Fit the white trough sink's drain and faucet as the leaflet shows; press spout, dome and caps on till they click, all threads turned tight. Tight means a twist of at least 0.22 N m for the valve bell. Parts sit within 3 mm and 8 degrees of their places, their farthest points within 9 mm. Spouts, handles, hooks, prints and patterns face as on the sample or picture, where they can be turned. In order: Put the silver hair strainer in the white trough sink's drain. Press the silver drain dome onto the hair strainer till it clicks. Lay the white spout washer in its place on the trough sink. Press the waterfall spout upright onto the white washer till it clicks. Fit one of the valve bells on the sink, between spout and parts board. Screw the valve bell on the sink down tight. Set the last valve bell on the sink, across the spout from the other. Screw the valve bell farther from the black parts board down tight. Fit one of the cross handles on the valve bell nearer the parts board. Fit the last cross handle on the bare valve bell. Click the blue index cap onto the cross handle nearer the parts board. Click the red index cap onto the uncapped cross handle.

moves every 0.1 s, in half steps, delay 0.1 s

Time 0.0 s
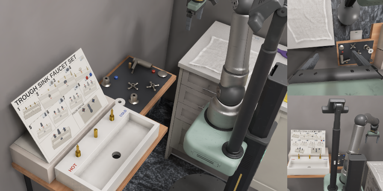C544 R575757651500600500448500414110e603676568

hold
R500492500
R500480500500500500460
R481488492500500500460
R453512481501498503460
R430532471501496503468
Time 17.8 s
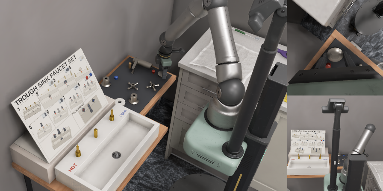C544 R547840651500600501523501403051e588707619

R500500500500500500490
R500500500500500500490
hold
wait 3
R500488500
R499472497
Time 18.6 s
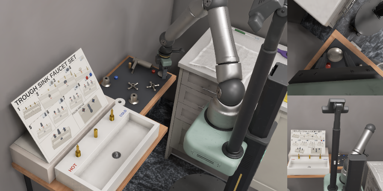C544 R547840651500600501524501403051e588707619

R493450481e519470474
R485440461e513458461
R476452434
R466472413
R461482406
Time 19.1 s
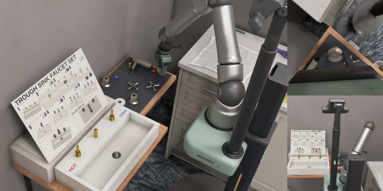C544 R544828643500600501524501403051e590699611

R462484404
R462486404
R462486404
R462486404
R462486404
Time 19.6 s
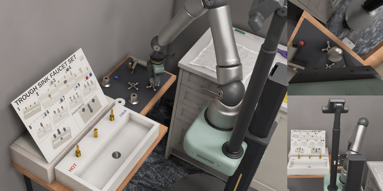C544 R533824617500600501524501403051e582691597

R462484404
R462484404
R463486402
R462486404
R462484404
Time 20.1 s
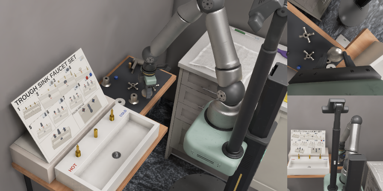C544 R523819590500600501524501403051e575687584

R462486404e480498468
R462486404
R462486404
R462488404
R462492404
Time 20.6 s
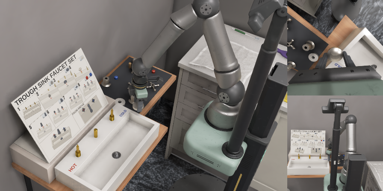C544 R513815563500600501524501403051e569686573

R462496404
R462496404
R462496404
R462498404
R461498403
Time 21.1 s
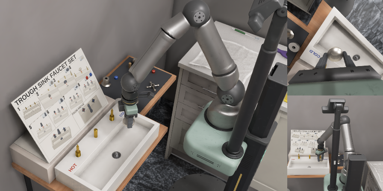C544 R503814537500600501524501403051e558689563

R462500404
R467508412
R471518427e456532469
R482532455
R491542480
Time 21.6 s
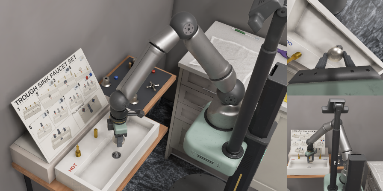C544 R493816512500600501524501403051e547697552

R499536494
R500522500
R499510502
hold
R500500500
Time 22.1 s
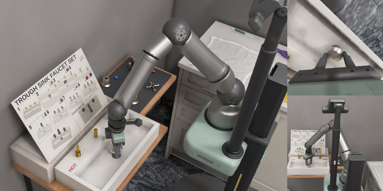C544 R492823509500600501524501403051e542701550

hold
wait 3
R501508498
R502518497
R501520498
R502516501
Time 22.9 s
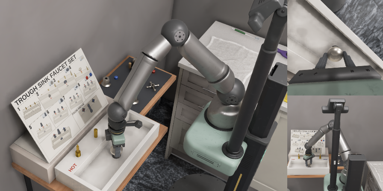C544 R492826509500600501524501403051e541702549

R502514501
R501514498
R500514500
R500514500
R500512500
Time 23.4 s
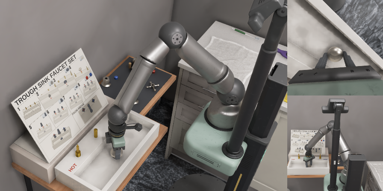C544 R492830509500600501524501403051e539704549

R500514500
hold
hold
R500506500
R500502500500500500519
R500500500
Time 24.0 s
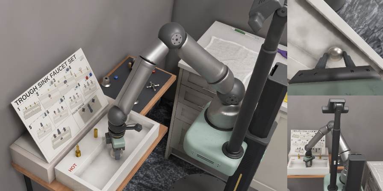C544 R492830509500600501524501403051e538705548

hold
hold
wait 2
R500486500
R501472503
R508454517
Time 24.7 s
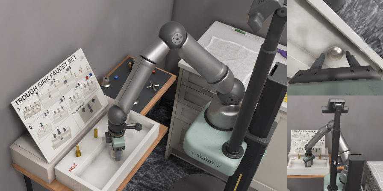C544 R492828509500600500524501403070e539704548

R515444536500498500503
R522452562500494500500
R526470584500492500500
R527482594500492500500
R525486597501492498500
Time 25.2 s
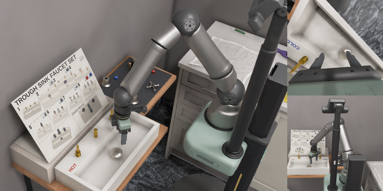C544 R498817525499600500528501404073e550694557

R517486599499490497500e535486556
R507486600500490500500e533490555
R497486600500492500500
R491488599500492500500
R485494600500492500500
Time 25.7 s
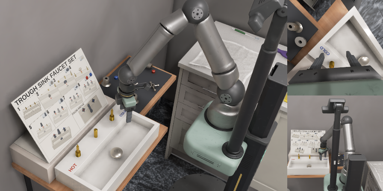C544 R500813552500600500536500407073e560690571

R483500599500492500500
R483508599500492500500
R483514599500492500500
R484522597500490500500
R483528592502492501500
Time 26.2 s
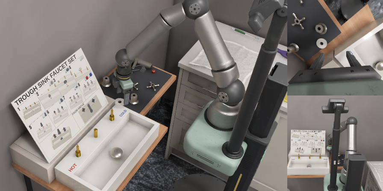C544 R495815579500600499544499410073e562694585

R488540573502494501500
R493548548
R495544526500498500500
R496532509
R499516502
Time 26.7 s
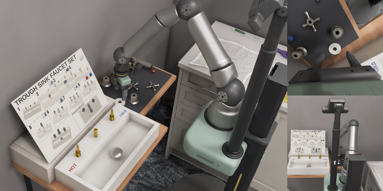C544 R493826594500600499548500412073e557703595

R501506498
hold
hold
hold
R500504500
R500510500
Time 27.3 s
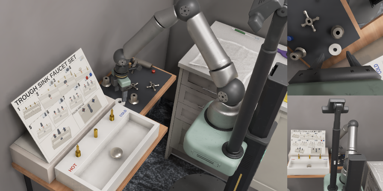C544 R493827594500600500548500412073e556704595

R500516500
R500518500
R500518500501500498500
R500518500
R500516500
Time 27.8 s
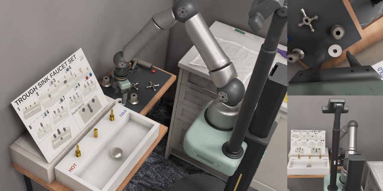C544 R493831594500600500548500412073e554706596

R500516500
R500518500500498500500
R500518500
R500518500e493512507
R500516500e494510506
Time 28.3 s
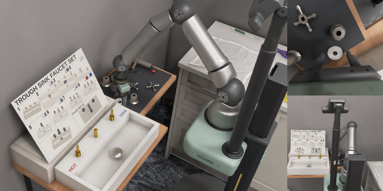C544 R493836594500600500549500413073e551709596

R500514500e493508503
R500512500e494508501
R500508500e496504502
Re499500502
hold
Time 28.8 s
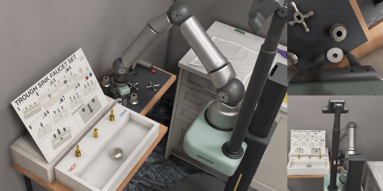C544 R493840594501600500549500413073e550711597

R500500500500500500460
R500500500500500500460
R500500500500500500460
R500500500500500500490
R500500500500500500490
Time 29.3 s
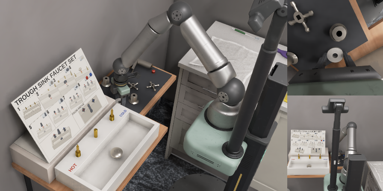C544 R493840594500600500549500413053e550711597

R500500500500500500490
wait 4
R500488500
R500470500
R500446500
R499428497500502500500
R495414482500506500500
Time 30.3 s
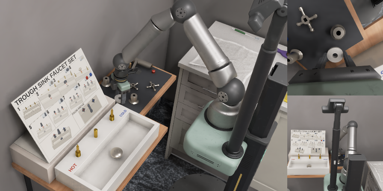C544 R493831594500600500548500413053e553707596

R490410467500512500500
R483422449500520500500
R477434433500524500500
R473444420500528500500
R474448416498530499500
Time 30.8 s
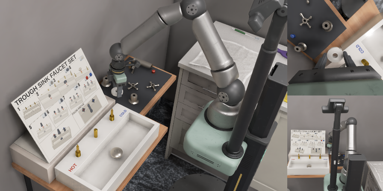C544 R488810581500600501533501406053e560696586

R472456415498532499500
R471464412500534500500e487496458
R469476408500534500500
R469484408500534500500
R470488407500534500500
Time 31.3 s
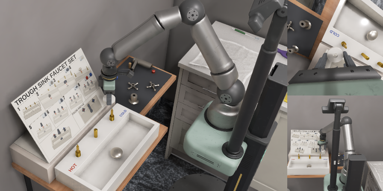C544 R481800556500600500502500400053e556693573

R468490406500534500500
R468490406500534500500
R470492407499534502500
R474502416499532502500
R476514430500526500500
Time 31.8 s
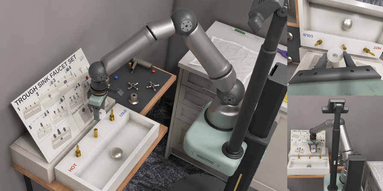C544 R472797531500600500470500405053e548696560

R484530459500516500500
R494540484
R501534498
R500522500
R500510500
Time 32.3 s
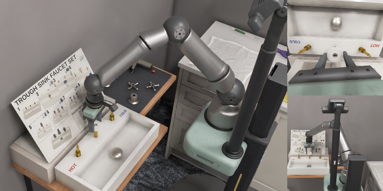C544 R470805523500600500461500408053e542701554

hold
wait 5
R500506500500502500500
R500512500
R500516500
R500514500
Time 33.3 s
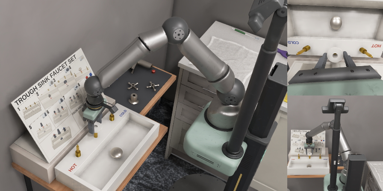C544 R470807523500600500460500408053e541702553

R500512500
R500510500
R500506500
hold
hold
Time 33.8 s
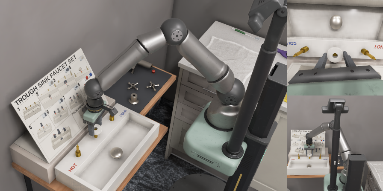C544 R470810523500600500460500408053e540703553

R500506500
R500512500
R500516500
R500516500
R500516500
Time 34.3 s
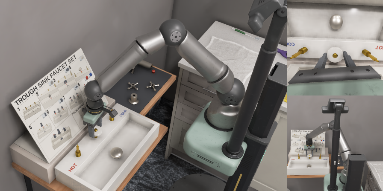C544 R470813523501600500460500408053e539704553

R500516500
R500518500
R500518500
R500516500e491508506
R500514500
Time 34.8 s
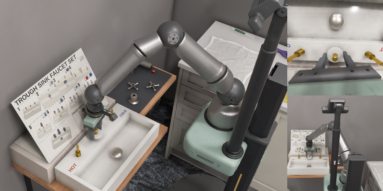C544 R470818523500600500460500408053e537706553

R500514500
R500512500
hold
hold
R500500500500500500518
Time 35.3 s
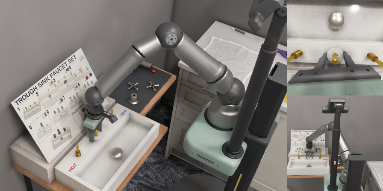C544 R470820523500600500460500408053e535708554

hold
hold
hold
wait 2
R500488500
R500470500
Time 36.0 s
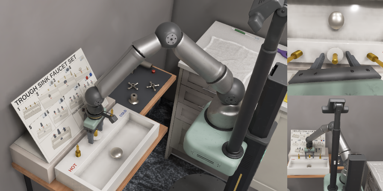C544 R470820523500600500460500408071e535708554

R502442504
R503424514500500500479
R512428541
R518446571
R524466592500502500500
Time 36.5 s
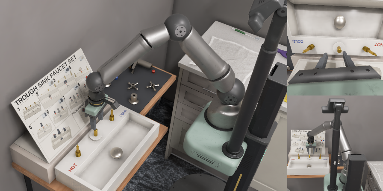C544 R471804529500600500460500408050e543700556

R527484598
R527494601
R526496603500502500500
R526498603
R527502601e525494545
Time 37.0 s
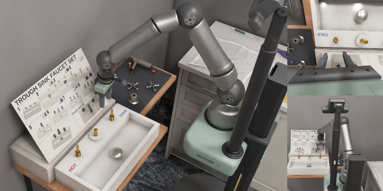C544 R478800557500600500459500409050e553693567

R527508601501502498500
R526510603
R526512600
R527514601500502500500
R526516600
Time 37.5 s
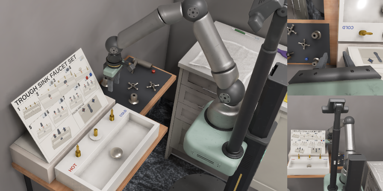C544 R486803585500600500458500409050e560692578

R527518598
R526518600
R526518600500502500500
R526518600
R527518601
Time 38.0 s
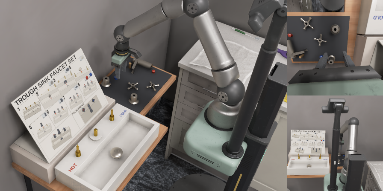C544 R493807612500600500456500410050e563695589

R527518601
R527518598500502500500e513528549
R526518600e514530552
R526516600502502501500e512530548
R526516600
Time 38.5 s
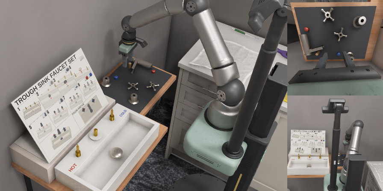C544 R500812640500600499455500410050e566703603

R526518600
R527518601500502500500
R528520597
R523532582
R515542562
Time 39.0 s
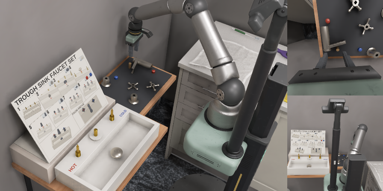C544 R508818667500600499454499411050e568713616

R508540536
R505532515
R501518503
hold
hold
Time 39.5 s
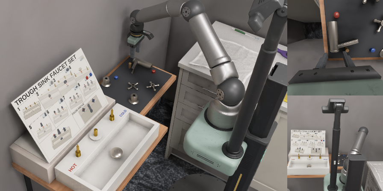C544 R509826674500600500454500411050e567722622

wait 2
R502504501500502500500
R502510501
R501516503
R499518502
R500518500501502498500
